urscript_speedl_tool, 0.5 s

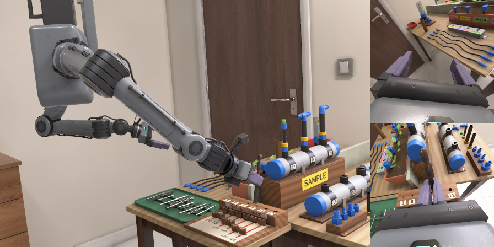R 187 376 1205, 65 53 54, 63 1 -77, 11. L -107 337 1776, 92 35 17, -3 49 -87, 94. Base. Camera 1294, -1 15 99, 100 7 0

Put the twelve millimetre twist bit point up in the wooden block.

speedl(in_tool([-0.001, 0.097, 0.027, 0.01, 0.36, -0.02]), a=5) # right
rq_move(255) # right
speedl(in_tool([0.000, 0.000, 0.000, 0.00, 0.00, 0.00]), a=5) # left
rq_move(0) # left
set_base([0.000, 0.000, 0.000])
